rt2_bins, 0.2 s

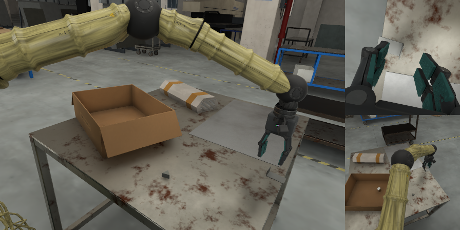R 755 -827 885, -1 0 -100, 5 100 0, 56. Camera 23 -912 1304, 75 52 -41, 59 -81 5

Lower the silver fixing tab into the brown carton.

0 128 125 114 128 128 128 128
